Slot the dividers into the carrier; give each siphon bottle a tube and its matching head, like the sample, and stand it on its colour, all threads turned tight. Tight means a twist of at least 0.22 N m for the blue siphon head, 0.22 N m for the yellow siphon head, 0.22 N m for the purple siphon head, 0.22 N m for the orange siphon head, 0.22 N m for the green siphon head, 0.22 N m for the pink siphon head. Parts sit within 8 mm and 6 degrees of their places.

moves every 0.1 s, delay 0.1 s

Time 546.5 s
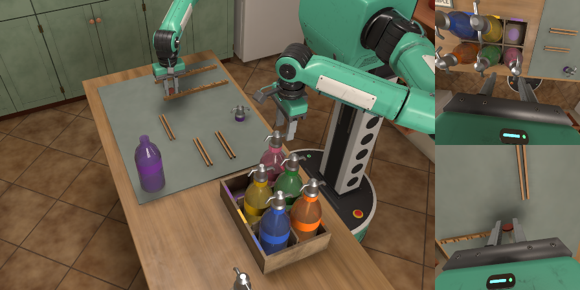C545 R456738559500600493407498464025e483671652 L543689458499600499468500595050e626645416

R514458445479510499500 L484502561
R514459444478510499500 L485507560500499500500
R514458445478510498500 L485515559500498500500e447494517
R514458445478510498500 L486525555e449498519
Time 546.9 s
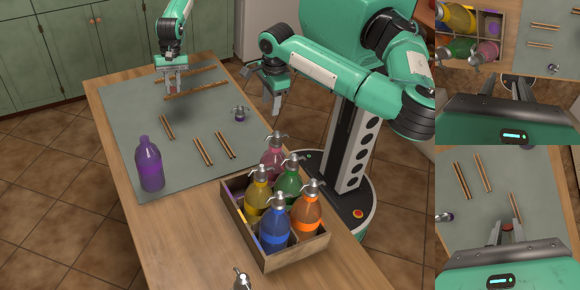C545 R461720537500594465403492479025e482669648 L536690484499600499466501594050e604641420

R513458445479510499500 L487533550501499501500
R513457444478511499500 L488539548501499501500
R513457444478511498500 L489541545500498501500
R513457446478510498500e498501473 L489542544
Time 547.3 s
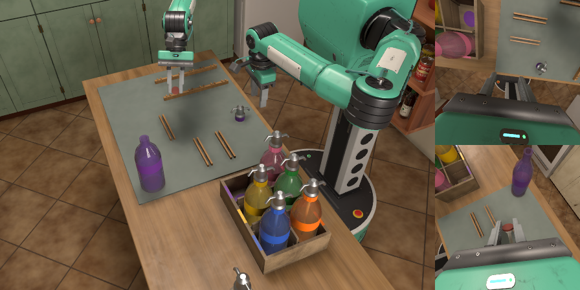C545 R467702513495579438400491497025e481669640 L530704506499600499464500593050e582643429

R512456446479510499500 L488542545500499500500
R512457448479510499500 L489541546500499500500
R511460451480510499500 L489539546
R509468462484508499500 L488536548501499501500
